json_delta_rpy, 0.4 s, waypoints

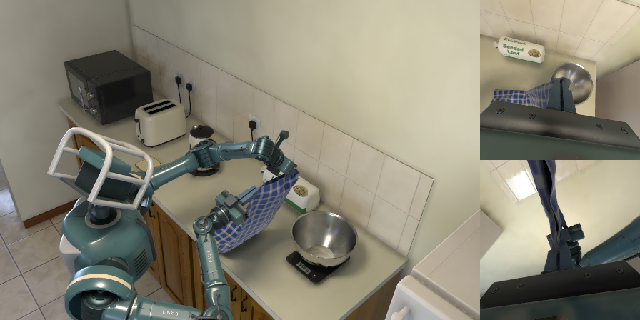R 484 134 439, 79 55 27, -60 79 16, 2. L 625 240 437, 56 41 -72, 59 -81 0, 2. Camera 350 -957 1321, 6 82 -57, 100 -6 2

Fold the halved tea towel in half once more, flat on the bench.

{"right": {"position": {"x": 2.1, "y": -1.7, "z": 2.8}, "rotation": {"roll": 0.0, "pitch": 0.3, "yaw": 0.0}, "grip": 0.00}, "left": {"position": {"x": 1.9, "y": -1.6, "z": 2.3}, "rotation": {"roll": 0.2, "pitch": -0.3, "yaw": 0.0}, "grip": 0.01}}
